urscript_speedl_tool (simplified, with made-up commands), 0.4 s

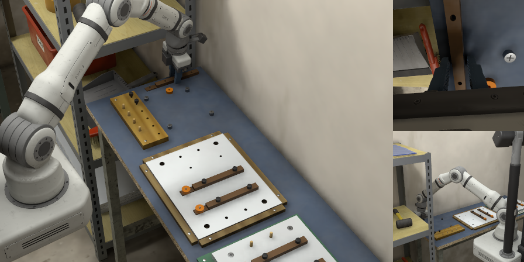R -69 1327 1729, -7 99 11, 48 13 -87, 26. Base. Camera 1344, 0 67 74, 100 0 0

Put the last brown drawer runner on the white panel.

speedl(in_tool([0.000, 0.000, 0.002, 0.00, 0.00, 0.00]), a=5)
rq_move(255)
set_base([0.000, 0.000, 0.000])
